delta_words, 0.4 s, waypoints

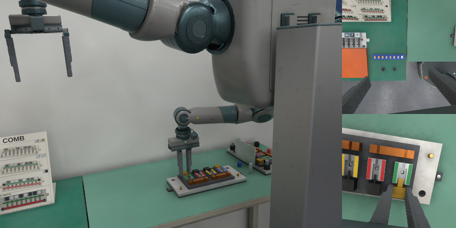R 34 562 1143, 1 100 -1, -94 0 -35, 25. L -373 73 822, 0 100 0, 88 0 48, 128. Base. Camera 608, -1 25 97, 100 5 0

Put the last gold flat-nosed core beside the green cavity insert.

R down 2 near 1 tipaway 0 open 15 L right 0 B500500500
